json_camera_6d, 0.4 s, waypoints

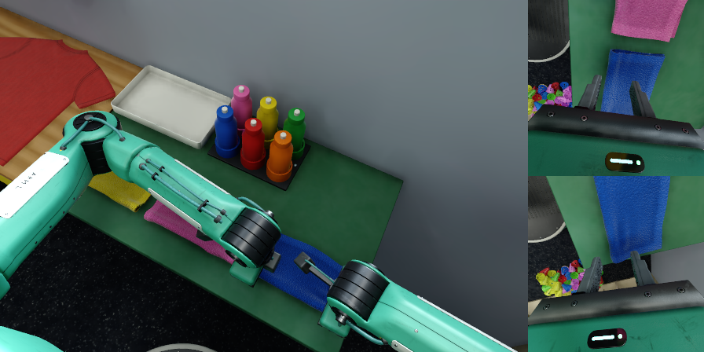R 140 253 724, 2 40 91, 47 -81 35, 44. L -12 179 763, 3 40 92, 46 -82 34, 44. Base. Camera 841, 4 -51 -86
{"right": {"position": [0.140, 0.253, 0.724], "rotation": [-0.882, -0.425, 0.204, 0.471, -0.810, 0.349], "gripper": 0.044}, "left": {"position": [-0.012, 0.179, 0.763], "rotation": [-0.885, -0.413, 0.213, 0.464, -0.818, 0.341], "gripper": 0.044}, "base": [0.000, 0.000, 0.000]}

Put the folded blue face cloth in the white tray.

{"right": {"position": [0.142, 0.258, 0.731], "rotation": [-0.882, -0.426, 0.203, 0.471, -0.810, 0.348], "gripper": 0.038}, "left": {"position": [-0.011, 0.184, 0.771], "rotation": [-0.886, -0.413, 0.213, 0.463, -0.819, 0.339], "gripper": 0.037}, "base": [0.000, 0.000, 0.000]}
